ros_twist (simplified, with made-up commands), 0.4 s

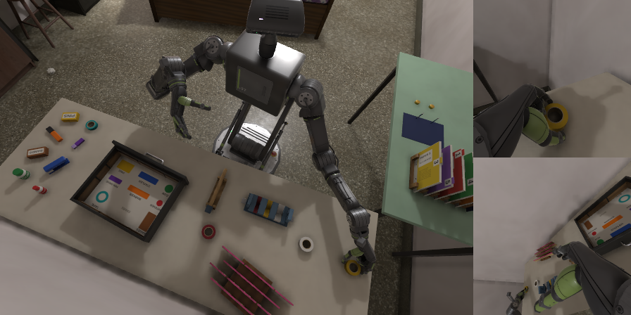R 413 -58 353, 8 99 -15, 91 -13 -38, 96, tips 15 -12 123, 21 106 124, 4 106 125, -13 107 122, -28 104 102. L 489 710 19, 63 0 -77, 0 -100 0, 42, tips 15 -7 125, 15 -85 125, 6 -44 75, -10 -40 66, -21 -39 60. Base. Camera 743 246 1024, -38 -17 -91, -50 86 5

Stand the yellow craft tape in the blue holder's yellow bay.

right_twist: {linear: {x: 0.000, y: 0.000, z: 0.000}, angular: {x: 0.00, y: 0.00, z: 0.00}}
right_gripper: {position: 0.096}
right_thumb: {thumb_x: 0.000, thumb_y: 0.000, thumb_z: 0.000}
right_index: {index_x: 0.000, index_y: 0.000, index_z: 0.000}
right_middle: {middle_x: 0.000, middle_y: 0.000, middle_z: 0.000}
right_ring: {ring_x: 0.000, ring_y: 0.000, ring_z: 0.000}
right_little: {little_x: 0.000, little_y: 0.000, little_z: 0.000}
left_twist: {linear: {x: 0.000, y: 0.000, z: -0.002}, angular: {x: 0.00, y: 0.00, z: 0.00}}
left_gripper: {position: 0.022}
left_thumb: {thumb_x: 0.001, thumb_y: -0.022, thumb_z: -0.001}
left_index: {index_x: 0.001, index_y: 0.029, index_z: -0.001}
left_middle: {middle_x: 0.000, middle_y: 0.000, middle_z: -0.005}
left_ring: {ring_x: 0.000, ring_y: 0.000, ring_z: -0.004}
left_little: {little_x: 0.000, little_y: 0.000, little_z: 0.000}
cmd_vel: {linear: {x: 0.000, y: 0.000}, angular: {z: 0.000}}
